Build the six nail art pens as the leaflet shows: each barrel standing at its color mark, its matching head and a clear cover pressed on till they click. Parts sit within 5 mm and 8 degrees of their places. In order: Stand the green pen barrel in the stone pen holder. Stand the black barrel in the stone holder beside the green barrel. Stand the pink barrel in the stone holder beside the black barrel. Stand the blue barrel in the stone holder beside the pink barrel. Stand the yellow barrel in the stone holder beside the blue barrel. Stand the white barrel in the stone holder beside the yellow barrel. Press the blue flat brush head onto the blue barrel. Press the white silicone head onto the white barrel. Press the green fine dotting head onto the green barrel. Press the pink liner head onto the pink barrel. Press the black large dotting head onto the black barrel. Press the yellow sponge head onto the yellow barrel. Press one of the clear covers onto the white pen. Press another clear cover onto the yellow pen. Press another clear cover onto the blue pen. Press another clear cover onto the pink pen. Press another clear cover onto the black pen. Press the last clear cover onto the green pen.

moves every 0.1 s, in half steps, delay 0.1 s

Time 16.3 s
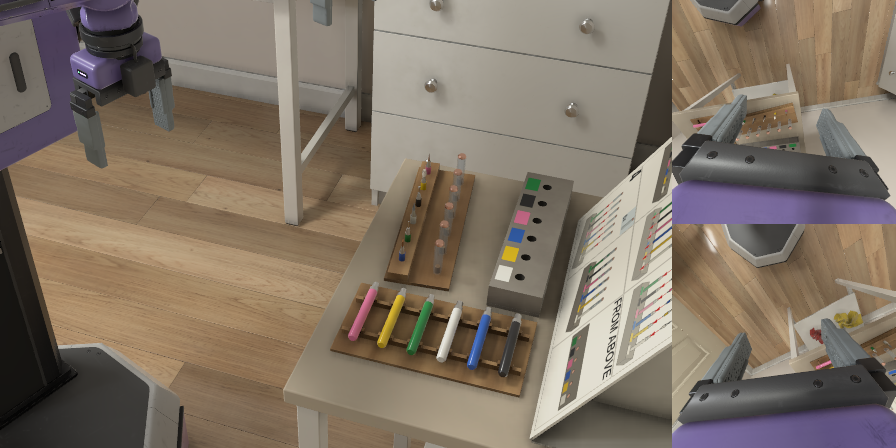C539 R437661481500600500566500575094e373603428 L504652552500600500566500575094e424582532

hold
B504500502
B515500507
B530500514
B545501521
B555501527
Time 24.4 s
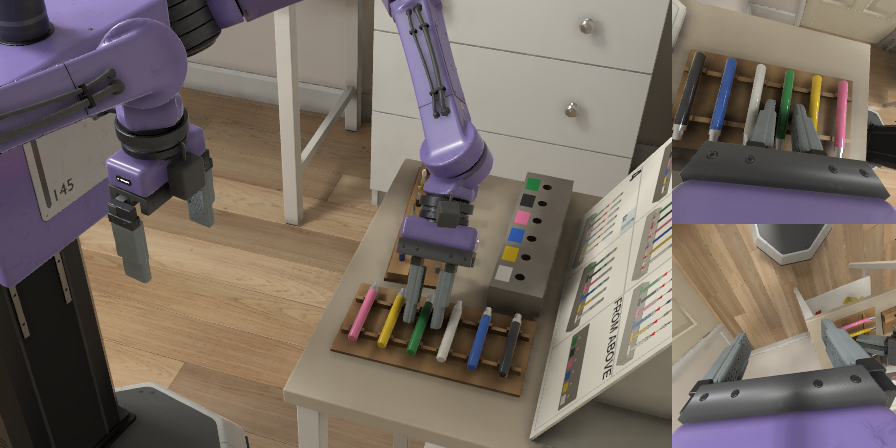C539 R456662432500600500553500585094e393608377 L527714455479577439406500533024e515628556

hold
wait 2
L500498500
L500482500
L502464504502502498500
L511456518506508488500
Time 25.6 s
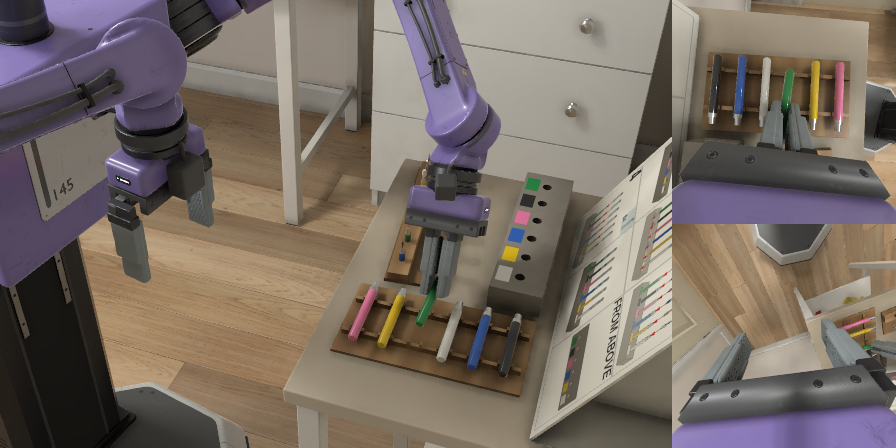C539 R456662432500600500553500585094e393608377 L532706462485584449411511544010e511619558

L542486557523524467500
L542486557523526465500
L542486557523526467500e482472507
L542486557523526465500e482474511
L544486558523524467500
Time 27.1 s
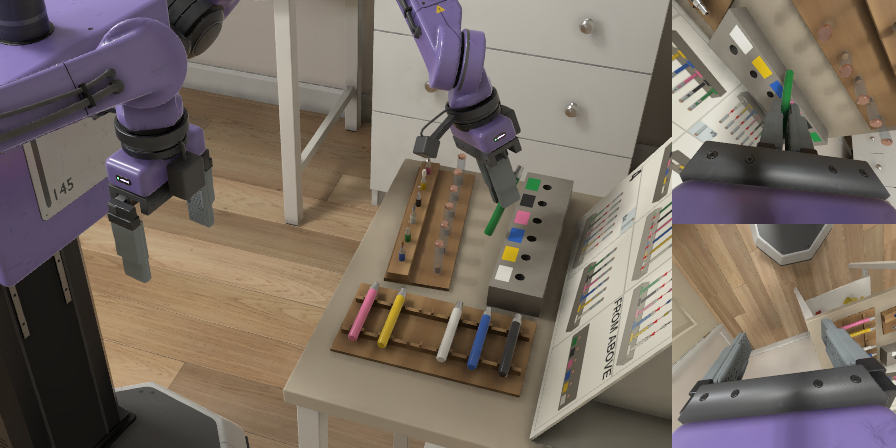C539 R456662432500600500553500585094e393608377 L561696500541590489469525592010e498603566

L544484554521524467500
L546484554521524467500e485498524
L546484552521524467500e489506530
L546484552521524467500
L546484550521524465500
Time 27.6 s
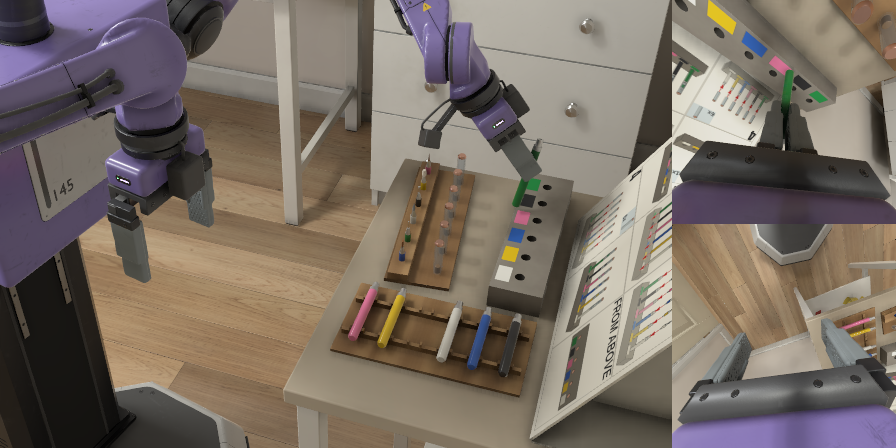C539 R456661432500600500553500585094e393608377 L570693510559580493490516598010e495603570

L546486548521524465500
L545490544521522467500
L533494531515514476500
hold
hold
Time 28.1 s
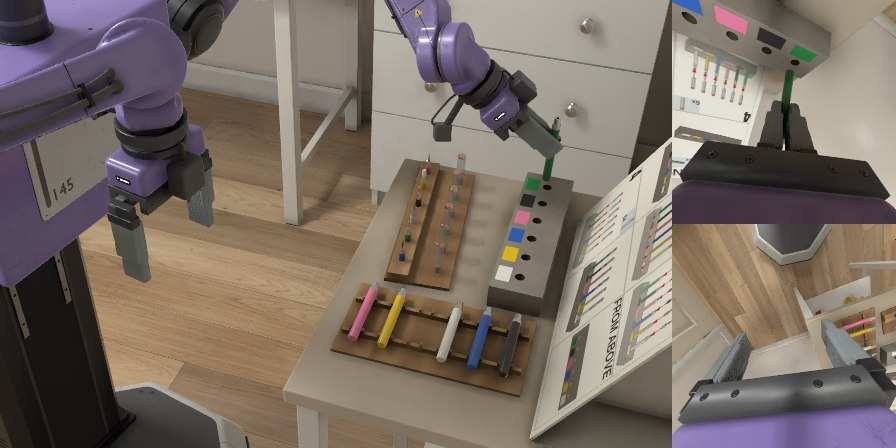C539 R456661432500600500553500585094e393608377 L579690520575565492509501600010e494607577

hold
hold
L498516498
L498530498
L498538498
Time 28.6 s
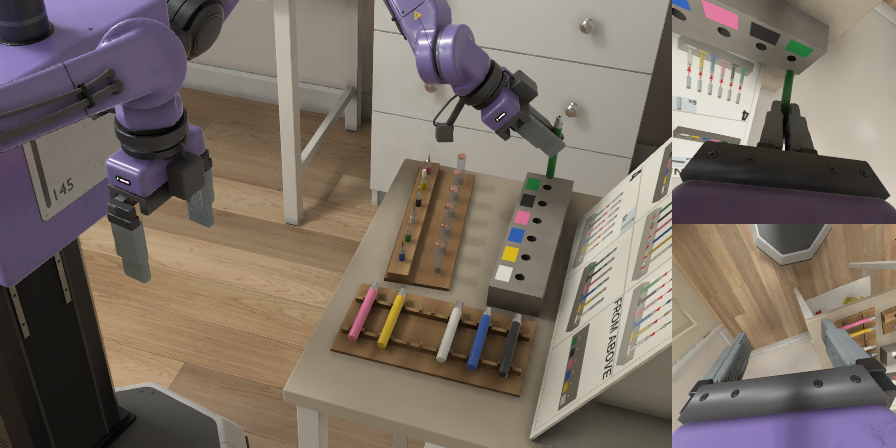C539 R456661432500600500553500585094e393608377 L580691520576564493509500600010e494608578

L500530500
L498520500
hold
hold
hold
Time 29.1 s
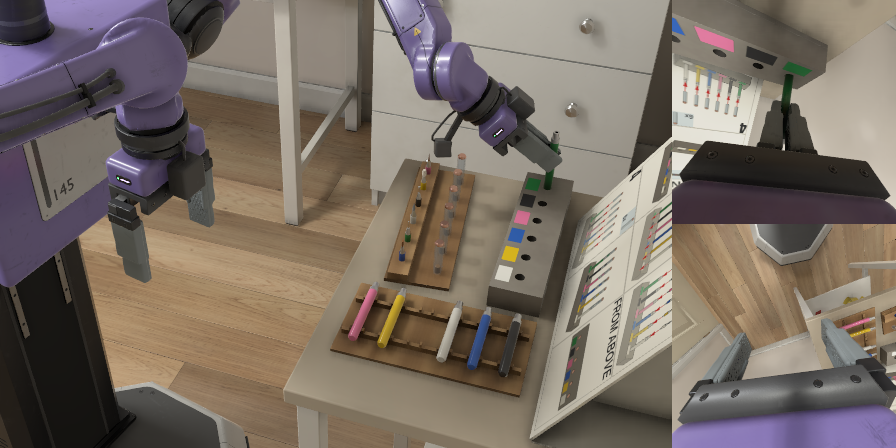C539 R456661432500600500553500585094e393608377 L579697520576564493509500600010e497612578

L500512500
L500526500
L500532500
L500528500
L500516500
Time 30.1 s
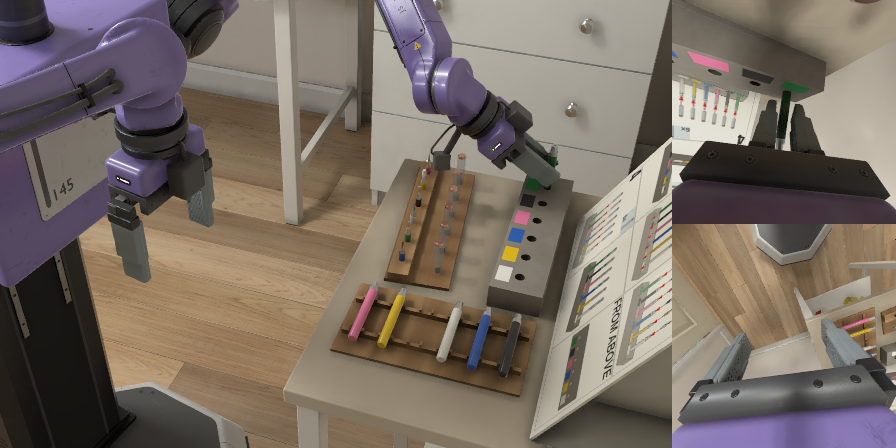C539 R456661432500600500553500585094e393608377 L580702520576564493509500600021e500616578

L482484501
L464472501498500502503
L450470492494492512500
L445480482485484522500
L451492466481478531500
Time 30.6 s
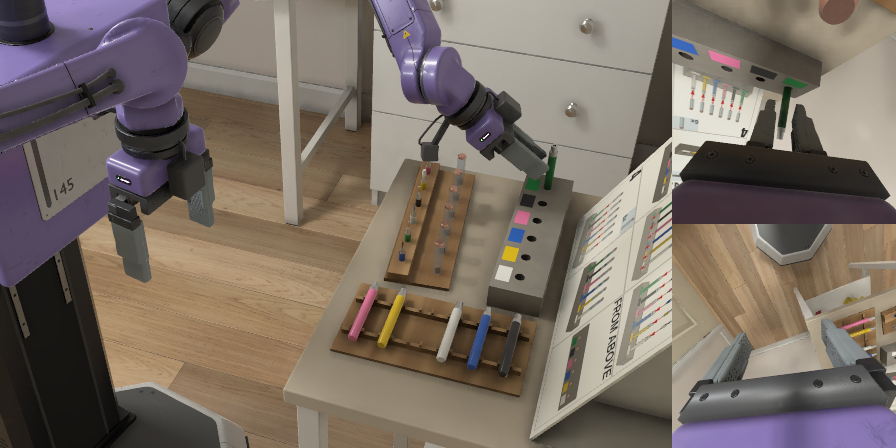C539 R456661432500600500553500585094e393608377 L572698519573568493506504600024e495611580

L458500455479476533500
L466502445479476535500
L470504441479476533500
L476504437479476533500
L478506437479476533500e521498461
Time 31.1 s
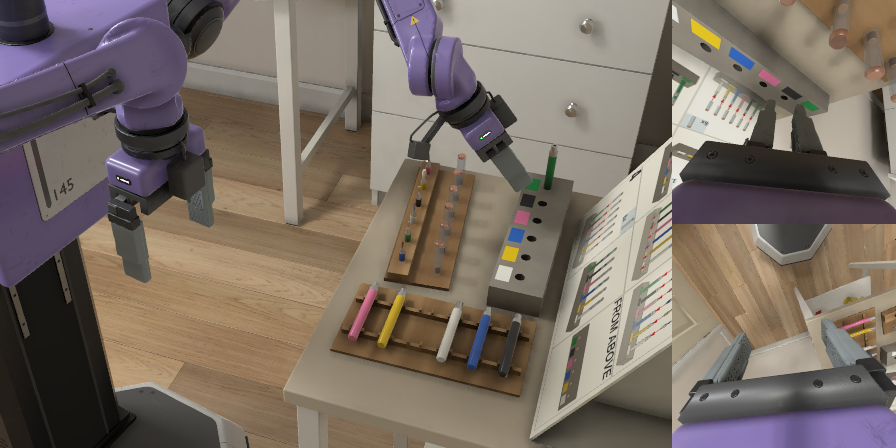C539 R456661432500600500553500585094e393608377 L565698509558581493487518598024e496606572

L480506435479476535500e523506467
L480506437479476535500
L482506435477476533500
L482506435477476533500
L484506433477476533500
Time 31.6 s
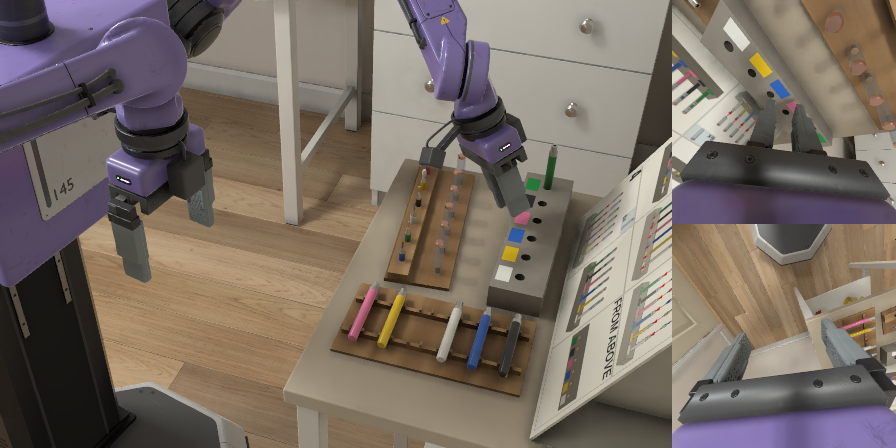C539 R456661432500600500553500585094e393608377 L561700496537592488464526589024e501606564

L484506433479478533500
L486506433479478533500e527530475
L486506433477476533500e527534477
L488506436477476533500e527536479
L488504434477476533500e525532475
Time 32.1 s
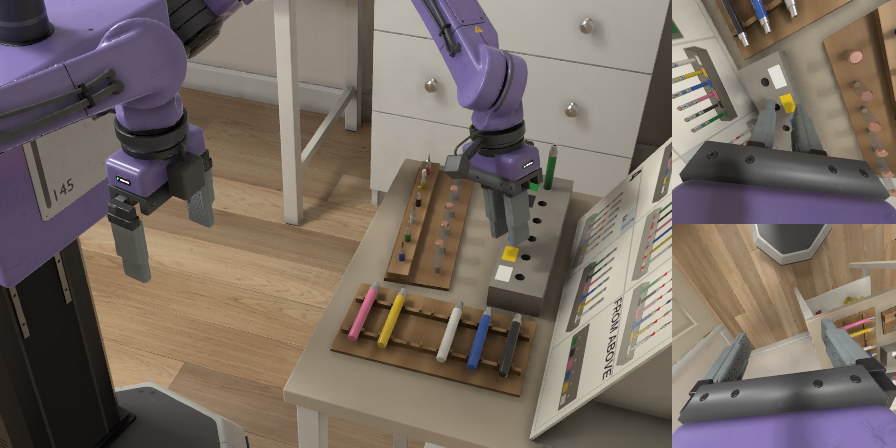C539 R456661432500600500553500585094e393608377 L558701480514596476440527575024e508612556

L490504434479476533500e525534473
L490504434479476533500
L490506434479476533500
L492506434477476533500
L492506434477476533500
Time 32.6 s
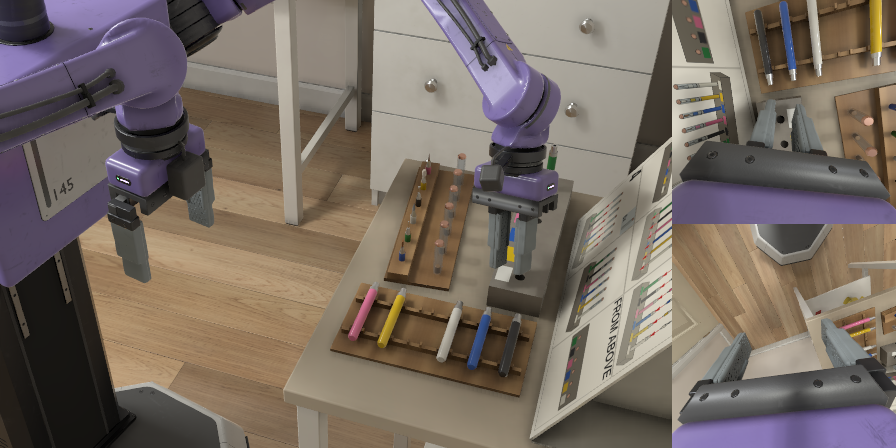C539 R456662432500600500553500585094e393608377 L556702467497593464423521560024e512618551

L494506434477476531500
L494506434479476531500
L494508434479474531500
L494512434477474533500
L496514440479476531500
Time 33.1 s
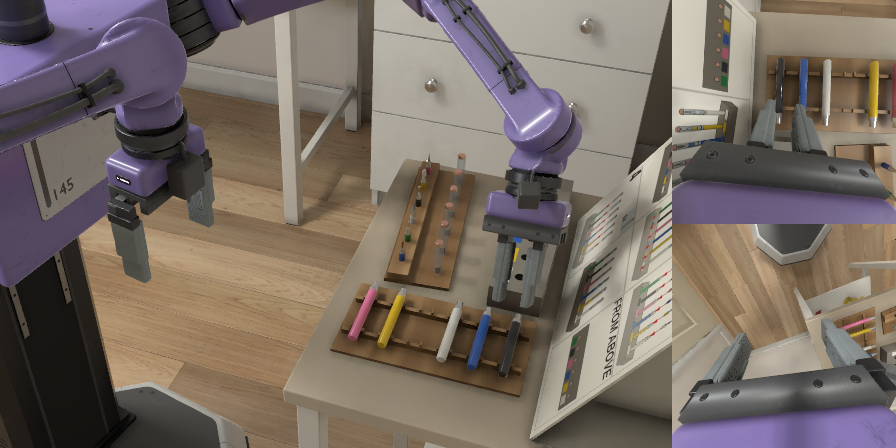C539 R456661432500600500553500585094e393608377 L554704452484584448410508542024e516626544

L499512460485484522500
hold
hold
L500498500498500500500
hold
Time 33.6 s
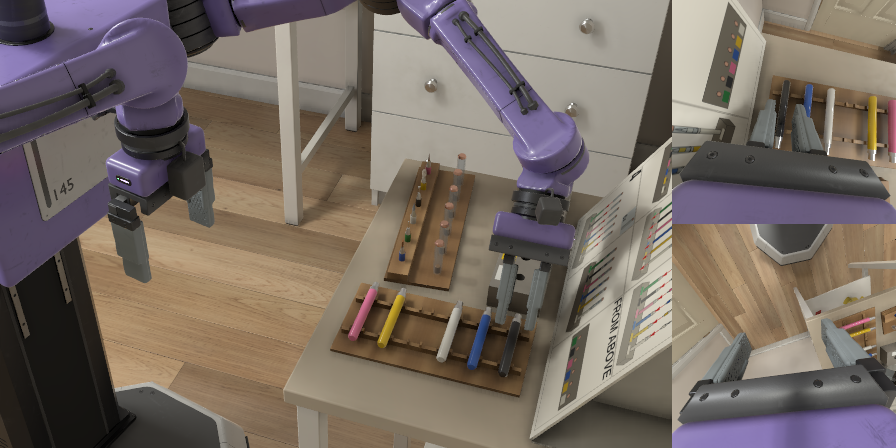C539 R456661432500600500553500585094e393608377 L554705445479577440406500533024e518632540

L500500500
L500504500
L498526500
L500546500e504528496
L500552500500498500500e506532494
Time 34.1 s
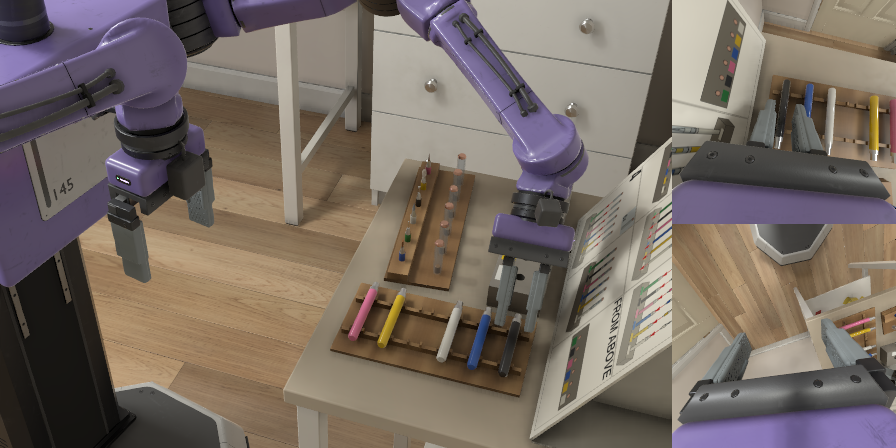C539 R456661432500600500553500585094e393608377 L554707445479577439406500534024e518633540

L502540500
L500522500
hold
hold
L498500500500500500475
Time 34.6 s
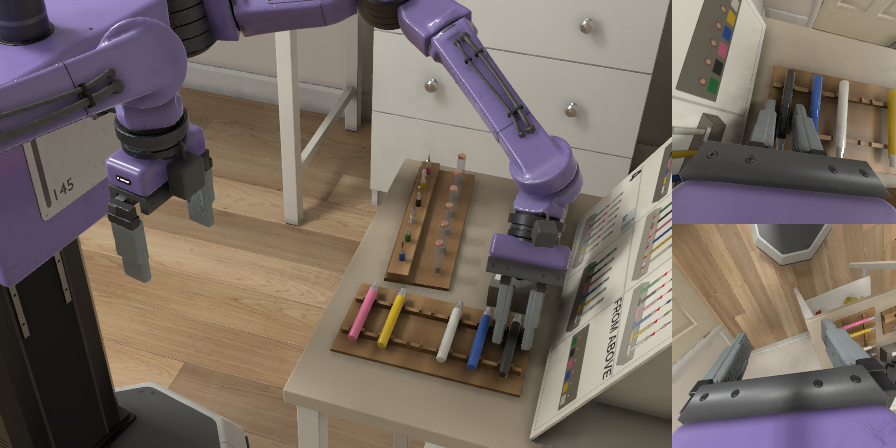C539 R456661432500600500553500585094e393608377 L554714445479576439405500533024e518638539

L500500500
hold
hold
L500496500
L500480500
L500462502502502498500
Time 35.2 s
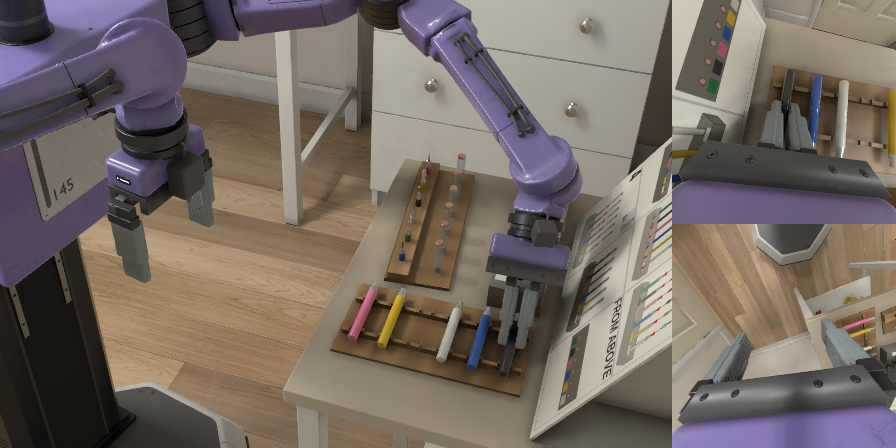C539 R456662432500600500553500585094e393608377 L554714445479576439406500533010e518638539

L504454514508508488500
L507458530515516478500
L513464542519522471500
L514468549521524469500
L516472551523526467500
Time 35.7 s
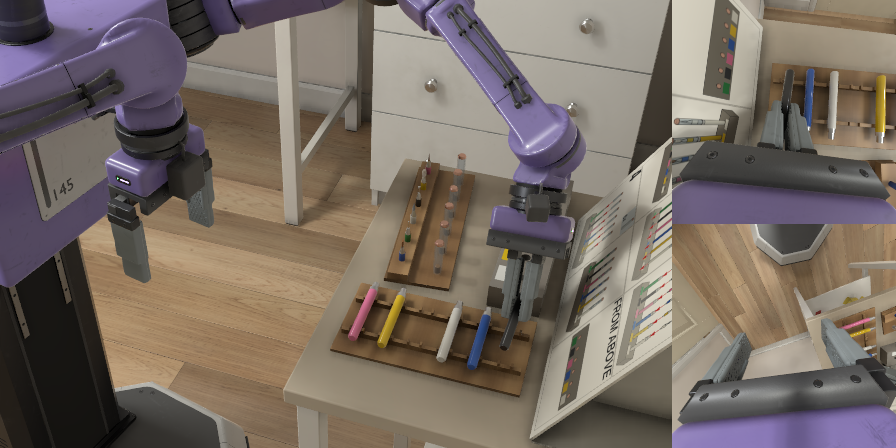C539 R456662432500600500553500585094e393608377 L555705450484583447410509542010e517630541

L516472553523526467500e485458516
L514474555523526467500
L516474555521524467500
L516476555521524467500
L518476555523524467500
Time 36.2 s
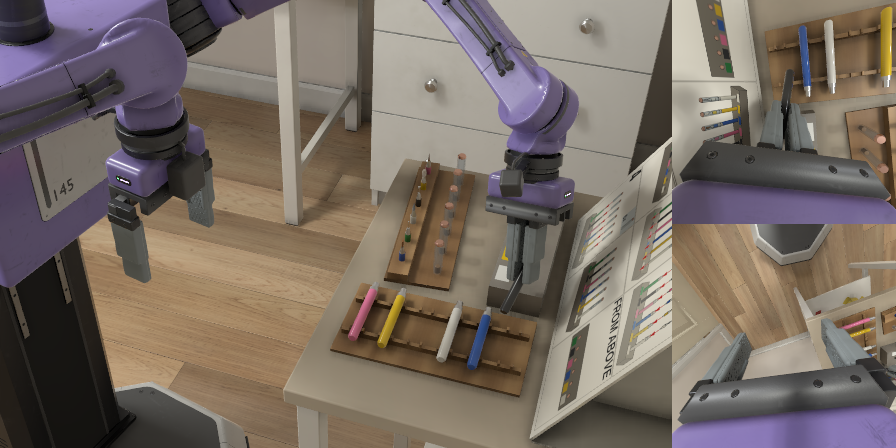C539 R456662432500600500553500585094e393608377 L559699462498593463423522560010e514620545

L518476555523524467500
L518476555523524467500
L518478555521524467500e479468525
L518478557521524467500e479470525
L520480557521524467500e479474527
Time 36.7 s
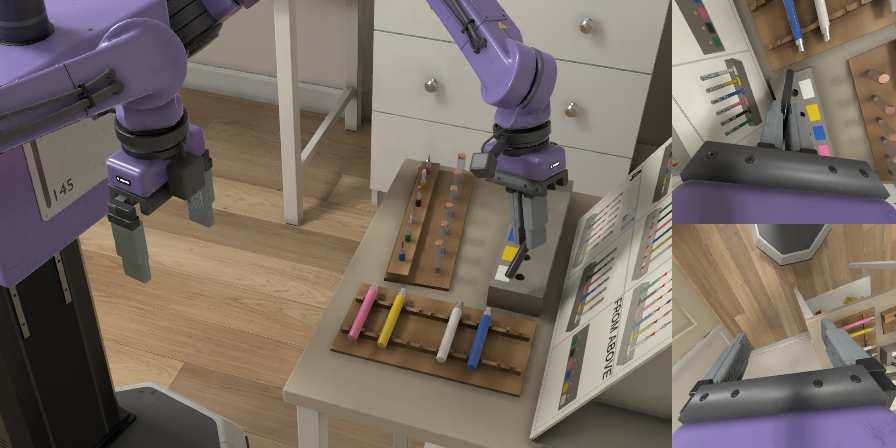C539 R456661432500600500553500585094e393608377 L563694474517596477442528576010e509611549

L520480557523524467500e477472523
L520482557523524467500
L520482557523524467500
L520484557521524467500
L520486557521524467500
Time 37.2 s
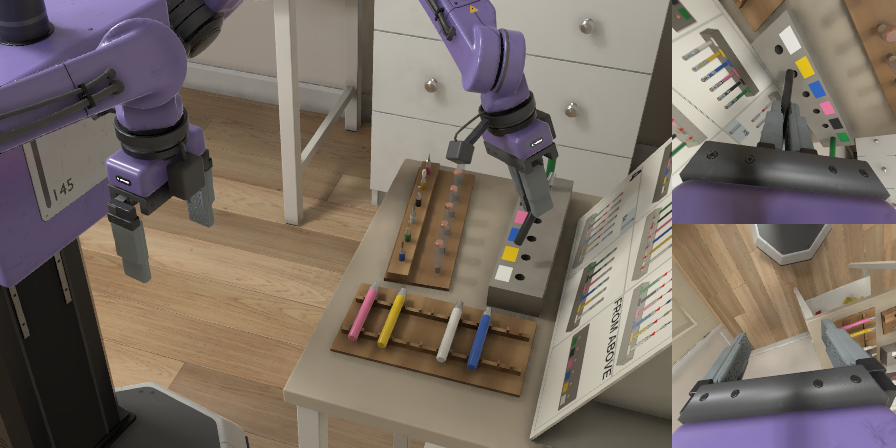C539 R456662432500600500553500585094e393608377 L568690487539591488467526591010e503604556

L520488557521524467500e479484529
L520492557523522467500e479488529
L518494557523522467500
L518498555521524467500
L518502555521524467500
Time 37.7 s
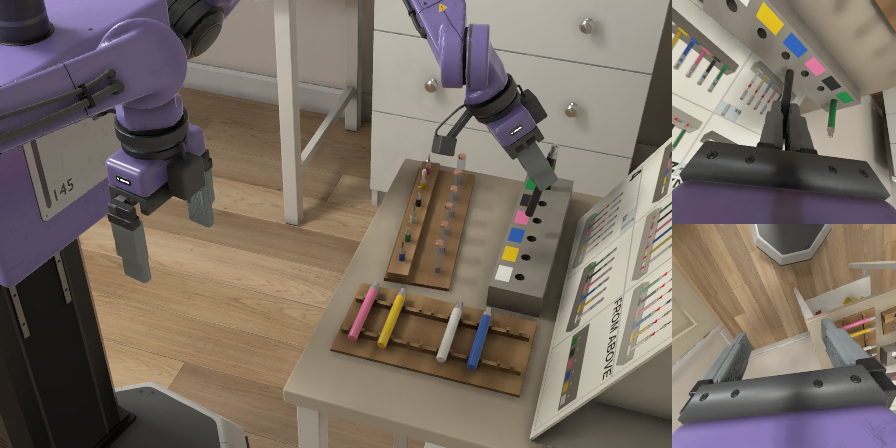C539 R456662432500600500553500585094e393608377 L572688498558581493487517598010e499602562

L520508555521524467500
L518516551521524467500
L516520545521522469500
L511516528515516476500
hold
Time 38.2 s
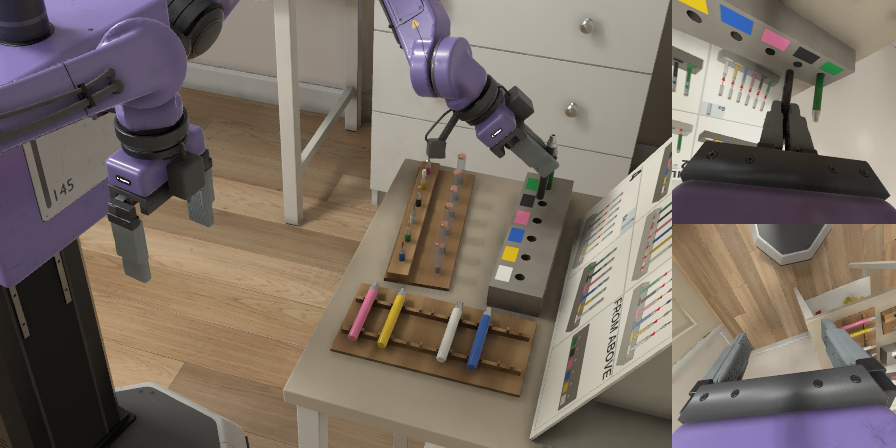C539 R456661432500600500553500585094e393608377 L575691509574567493507502600010e497604569

hold
hold
L498500500
L500502500
L500510500
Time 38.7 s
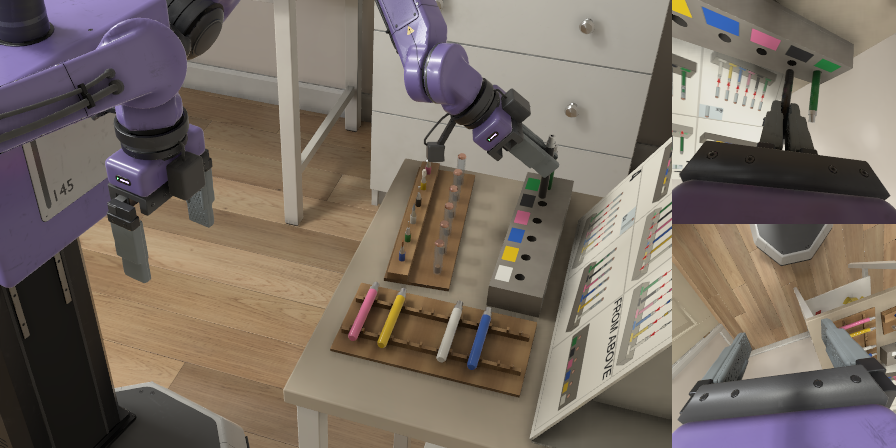C539 R456662432500600500553500585094e393608377 L576692510576564493510500600010e497606570

L502518500
L502526500
L502526500
L500520500
hold
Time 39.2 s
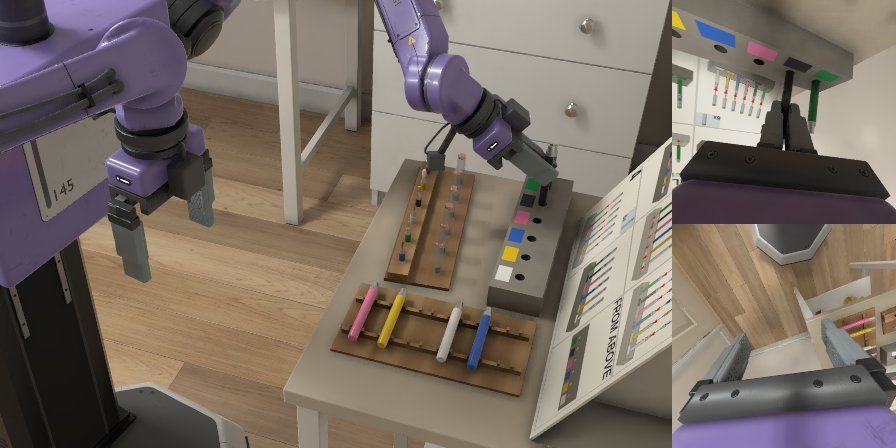C539 R456661432500600500553500585094e393608377 L576696510576564493509500600010e499608570

hold
hold
L500512500
L500526500
L500532500
L500526500
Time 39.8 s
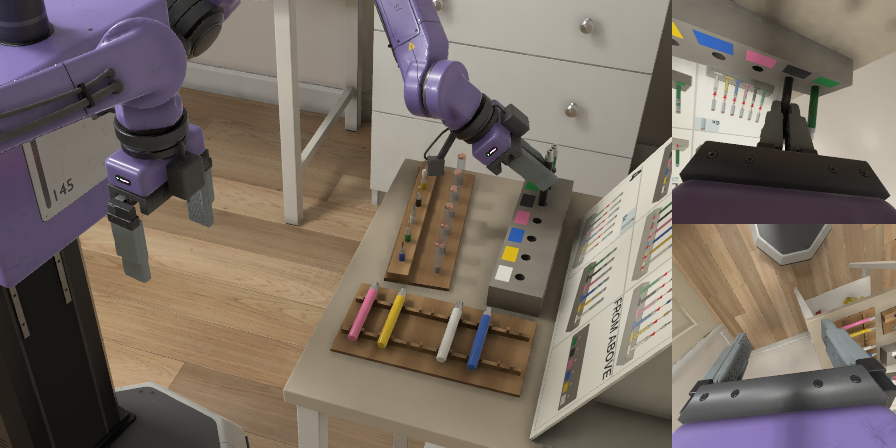C539 R456661432500600500553500585094e393608377 L576698510576564493509500600010e501610570

L500516500
L498508500500500500511
hold
hold
hold
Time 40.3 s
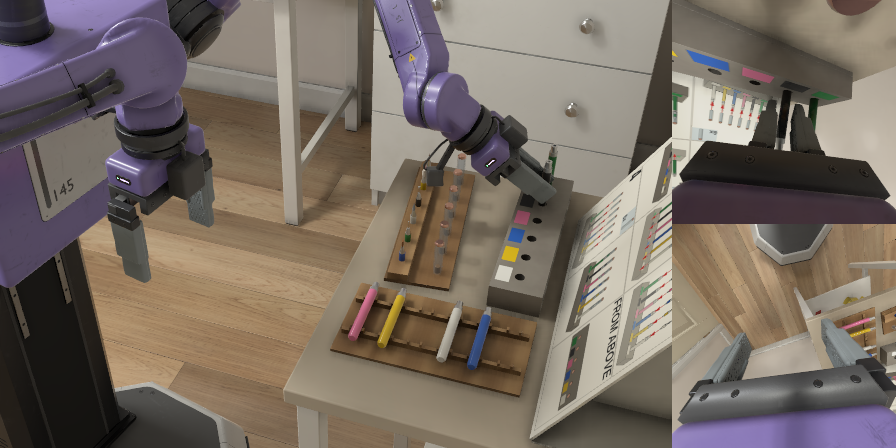C539 R456661432500600500553500585094e393608377 L576702510576564493509500600021e503612569

L498498500
L482486501
L464472501498498502503
L450470492494492512500
L445478482487484522500
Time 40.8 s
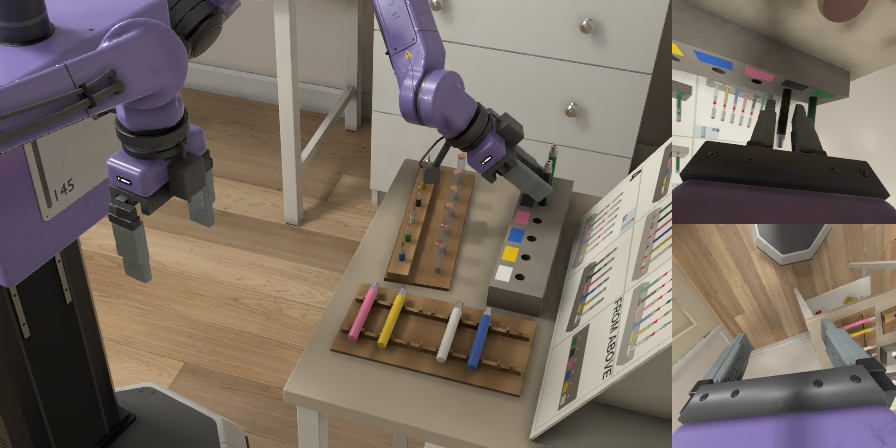C539 R456662432500600500553500585094e393608377 L573700510576565493509501600024e501610571

L445490472481478529500
L445496466479476533500
L447498462479476535500
L445498462479476535500e497484484
L445498460479476535500e498490488
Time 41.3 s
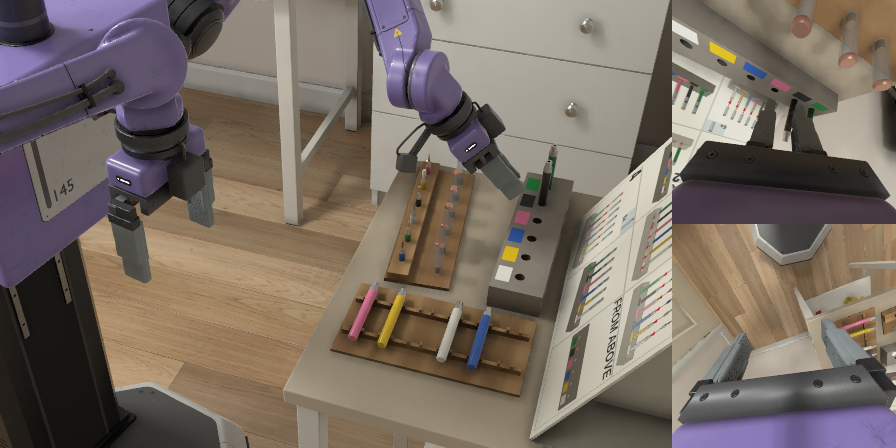C539 R456662432500600500553500585094e393608377 L562698505563577494494513599024e497604568

L445498460479476533500e500494492
L447500458479476533500e502498492
L447500458479476533500
L445500458479476535500
L445498458479476535500
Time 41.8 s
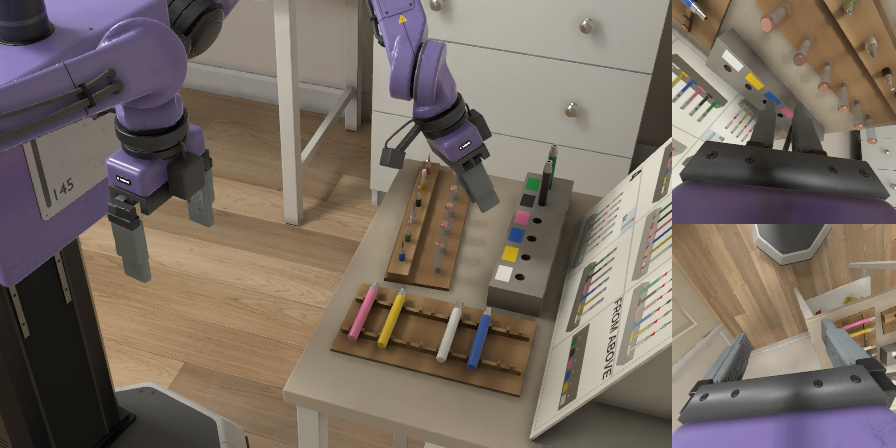C539 R456662432500600500553500585094e393608377 L550697496544589490471524593024e497602566

L447500456479476535500
L447500456477476533500e510514502
L447502456477476533500e512518504
L447502456477476533500e512520506
L447502456479476533500e514518502
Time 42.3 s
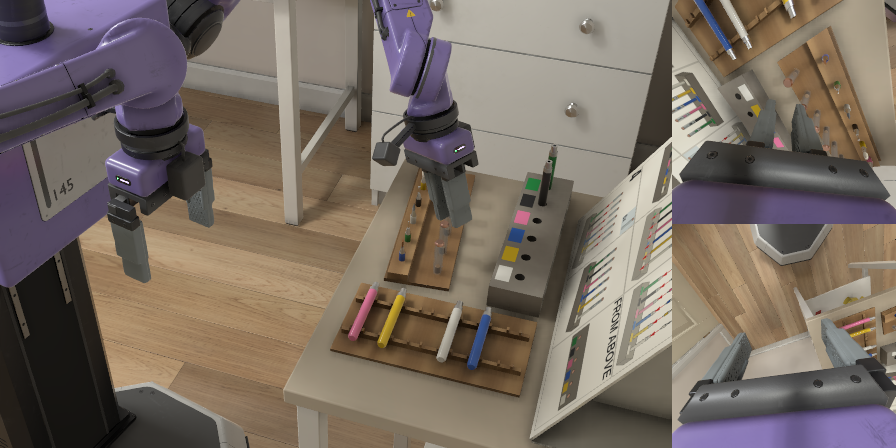C539 R456662432500600500553500585094e393608377 L538697487522596481448528581024e499604565

L447504456479476533500
L447504456479476533500
L447506456479476535500
L449508456479476535500
L449510456477476533500e518530507
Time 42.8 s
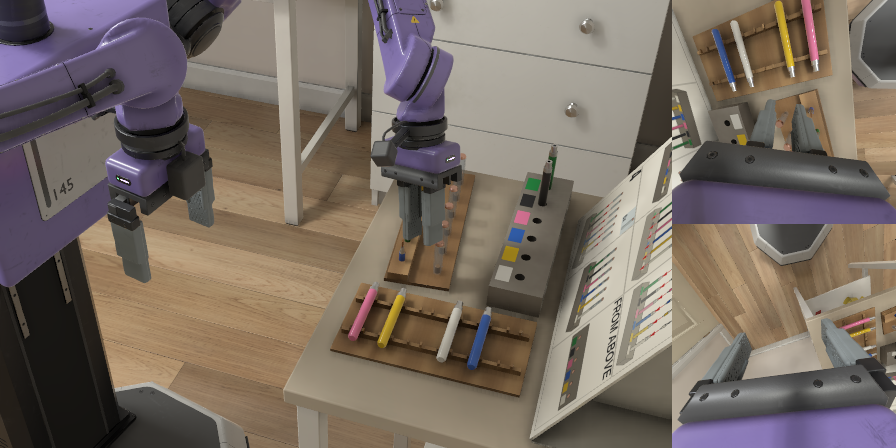C539 R456661432500600500553500585094e393608377 L526698476501594467426523563024e502608565

L451512456477476533500e518532507
L449514456477476533500e518534507
L451516458479476533500e518536505
L453520458479476533500e520538505
L455524460477476533500
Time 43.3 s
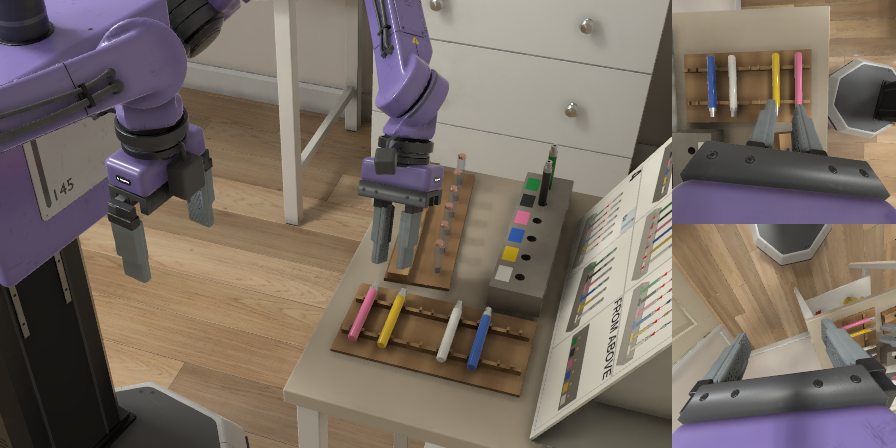C539 R456662432500600500553500585094e393608377 L516701468487587453413513547024e505613566

L459526465479478531500
L473520477483484521500
L486510490492492512500
hold
hold
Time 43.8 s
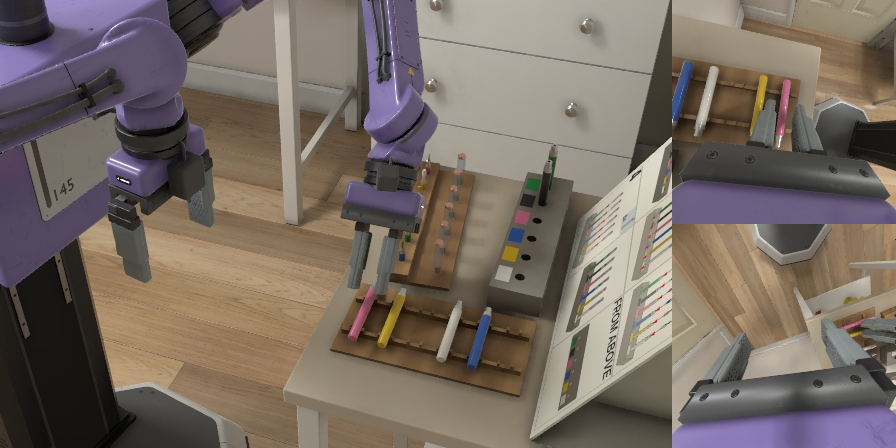C539 R456662432500600500553500585094e393608377 L509705461479577439406500533024e509621566

hold
L500526498
L498548498
L498556500
L500542500
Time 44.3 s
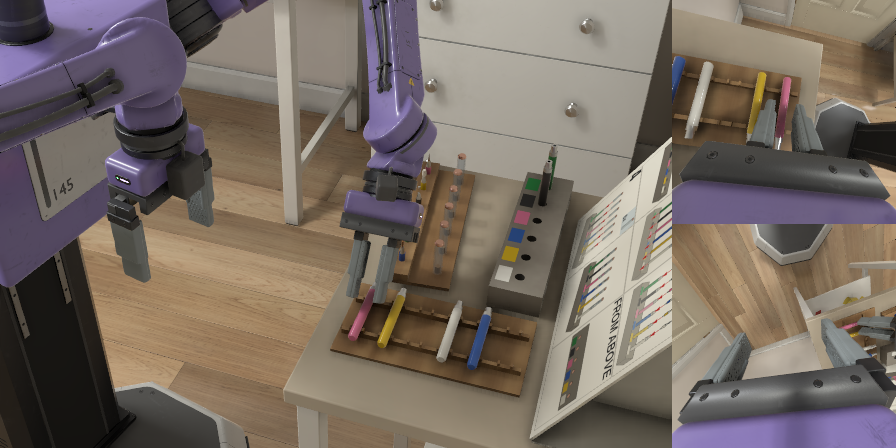C539 R456661432500600500553500585094e393608377 L509710461478577439406500533024e510622565

L500522500
L500508500
hold
L500500500500500500475
hold
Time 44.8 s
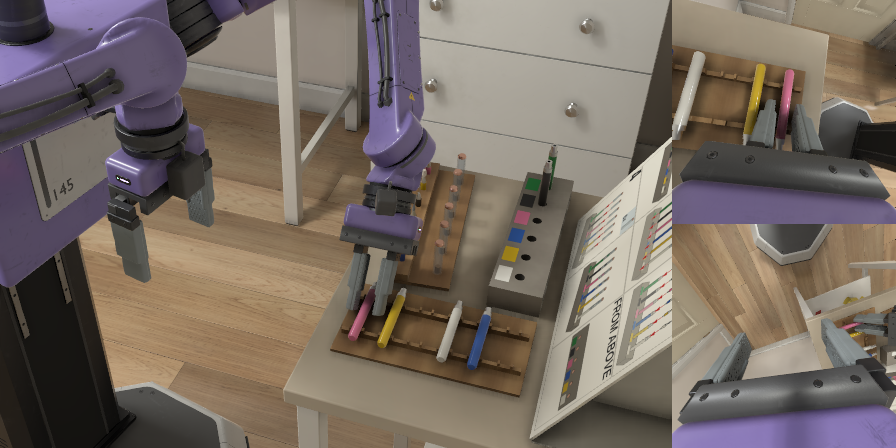C539 R456661432500600500553500585094e393608377 L509714461479576439406500533024e511624563

hold
hold
L500496500
L500480500
L502462502502500498500e490484514
L512454510506508488500e484468509
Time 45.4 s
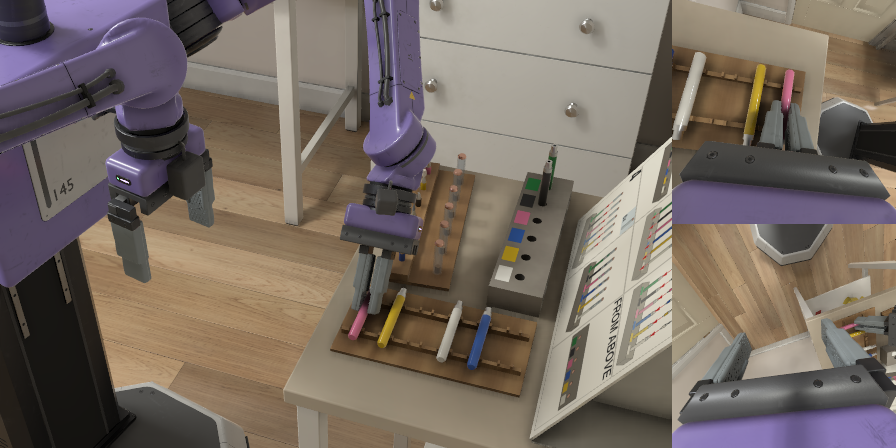C539 R456662432500600500553500585094e393608377 L509713461479576439406500533010e511624563

L525458519513516478500e482460501
L537464527519522469500e478450493
L545470530523524467500
L547472532523524467500
L549474534523524467500
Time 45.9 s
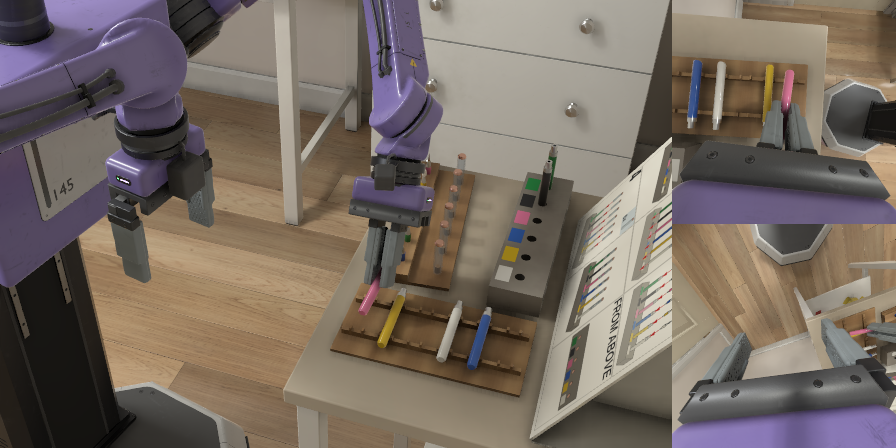C539 R456662432500600500553500585094e393608377 L514705465485584449411511544010e507616564

L551474534523524467500
L551474534523524465500
L553476534523524465500e482470491
L551478534521524467500e484474493
L553478534521524467500e486478496
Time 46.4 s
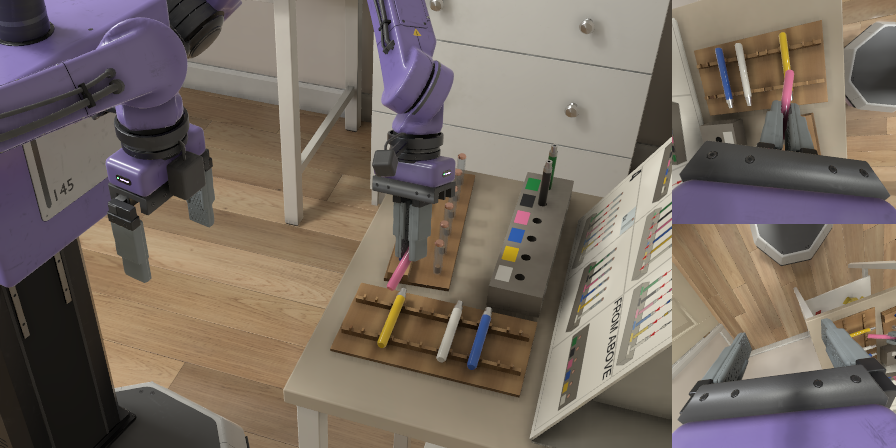C539 R456662432500600500553500585094e393608377 L525699472500594465425523562010e503607562

L553476534521524467500
L555478534523524467500
L555478534523524467500
L555480534523524467500
L555480534521524467500e486484498
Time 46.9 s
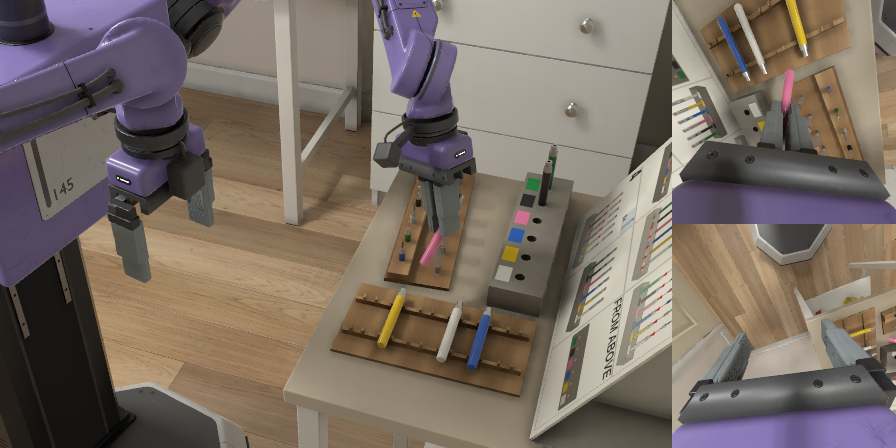C539 R456662432500600500553500585094e393608377 L537694480518596479444528578010e500602560

L555482534521524467500e488488500
L555482534521524465500e490490502
L555484534521524465500
L555484534521524465500
L557488534523524467500
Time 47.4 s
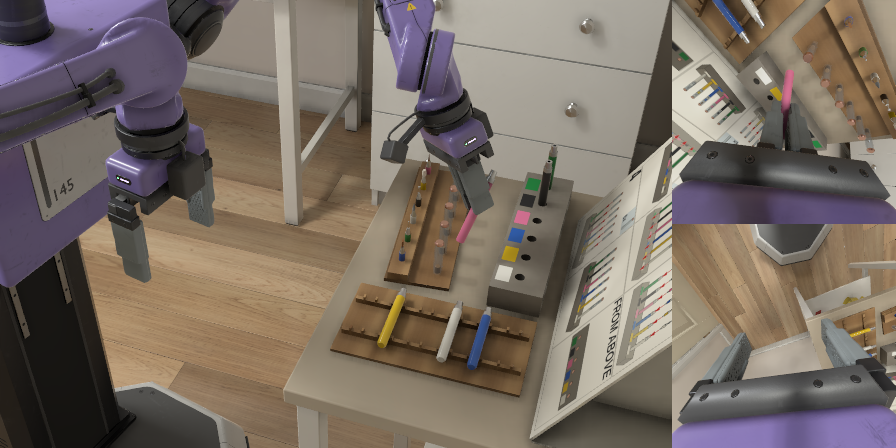C539 R456661432500600500553500585094e393608377 L550690488541590489469525592010e497599560

L557490534521524467500
L557494534521524467500e500500502
L555498532521524467500e502504506
L555504532521524467500e508510504
L555508532521524467500e510514502
